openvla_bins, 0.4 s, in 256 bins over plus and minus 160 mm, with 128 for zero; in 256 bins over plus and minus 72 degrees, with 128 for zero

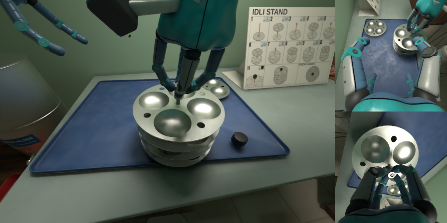R 21 -44 194, -10 59 80, 8 -80 60, 13, tips 0 -11 124, 13 0 123, 0 15 124, -13 0 123. L -167 -166 205, 78 42 46, 50 3 -87, 114, tips 0 64 123, 63 0 123, 0 -64 123, -64 0 123. Base. Head -6 42. Camera 256, 0 -74 -67

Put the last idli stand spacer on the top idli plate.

128 136 135 128 128 128 0 128 127 128 129 128 129 128 129 128 127 128 128 128 128 128 128 128 128 231 128 128 128 128 128 128 128 128 128 128 128 128 128 128 128 128 128
